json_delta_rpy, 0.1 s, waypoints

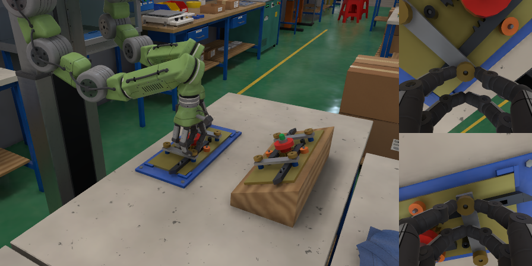R 553 -82 56, 0 0 -100, -23 -97 0, 17, tips 19 -16 146, 18 17 146, -18 6 142, -18 -4 141. L 457 88 56, -1 0 -100, -74 -68 0, 18, tips 18 16 147, 18 -17 146, -18 -6 142, -18 6 142. Base. Camera 1057 -898 598, -44 77 -45, 87 50 0

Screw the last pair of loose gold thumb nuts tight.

{"right": {"position": {"x": 11.3, "y": 12.2, "z": 0.1}, "rotation": {"roll": -0.1, "pitch": 0.0, "yaw": -55.0}, "grip": 0.02, "thumb": {"thumb_x": -0.1, "thumb_y": 21.2, "thumb_z": -9.0}, "index": {"index_x": 0.0, "index_y": -29.8, "index_z": -13.9}, "middle": {"middle_x": 0.0, "middle_y": -18.0, "middle_z": -8.7}, "ring": {"ring_x": 0.0, "ring_y": 17.0, "ring_z": -8.7}}, "left": {"position": {"x": 15.9, "y": 4.5, "z": 0.2}, "rotation": {"roll": -0.1, "pitch": 0.0, "yaw": -55.4}, "grip": 0.02, "thumb": {"thumb_x": 0.1, "thumb_y": -16.3, "thumb_z": -5.9}, "index": {"index_x": 0.0, "index_y": 21.7, "index_z": -8.8}, "middle": {"middle_x": 0.0, "middle_y": 7.9, "middle_z": -3.6}, "ring": {"ring_x": 0.0, "ring_y": -7.9, "ring_z": -3.6}}, "base": {"forward": 0.1, "left": 0.2, "turn_left": 0.0}}
